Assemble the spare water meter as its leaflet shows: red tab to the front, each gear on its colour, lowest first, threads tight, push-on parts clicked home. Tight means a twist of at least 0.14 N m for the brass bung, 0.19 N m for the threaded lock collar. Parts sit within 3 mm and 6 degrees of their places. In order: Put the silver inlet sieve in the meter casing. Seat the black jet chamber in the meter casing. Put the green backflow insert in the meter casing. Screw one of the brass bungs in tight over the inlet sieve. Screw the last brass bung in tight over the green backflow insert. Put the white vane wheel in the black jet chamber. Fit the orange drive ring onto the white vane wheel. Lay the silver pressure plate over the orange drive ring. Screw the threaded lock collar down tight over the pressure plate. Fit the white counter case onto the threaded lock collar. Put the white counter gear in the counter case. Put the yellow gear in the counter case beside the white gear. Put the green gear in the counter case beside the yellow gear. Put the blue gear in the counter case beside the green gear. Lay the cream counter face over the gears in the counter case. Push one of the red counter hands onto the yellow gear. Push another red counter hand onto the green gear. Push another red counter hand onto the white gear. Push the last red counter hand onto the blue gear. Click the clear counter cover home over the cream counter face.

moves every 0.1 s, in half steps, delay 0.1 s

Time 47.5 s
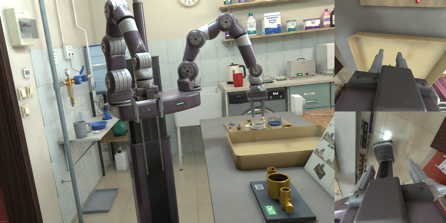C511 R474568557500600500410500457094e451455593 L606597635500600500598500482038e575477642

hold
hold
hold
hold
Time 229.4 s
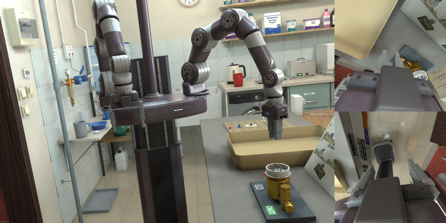C511 R457568528500600500402500480094e443457570 L597597545500600499541499409022e571479572

L536500629502456501500
L538500626503454499500
L536500622503454499500
L528500602503462499500
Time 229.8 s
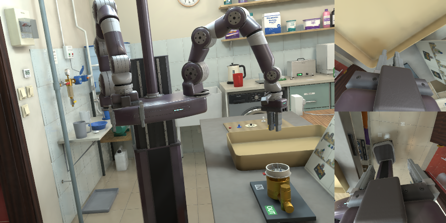C511 R457568528500600500402500480094e443457570 L606597572500600499568499427022e577477588

L521498576503472499500
L513498545504484500500
hold
hold
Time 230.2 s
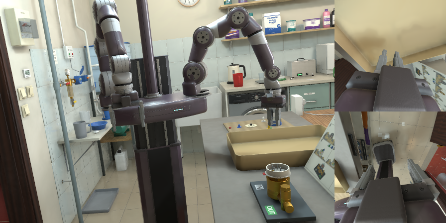C511 R457568528500600500402500480094e442457570 L610597586499600499580500440022e579477594

L499500502501500498500
L499498502
L497498501
B495502500
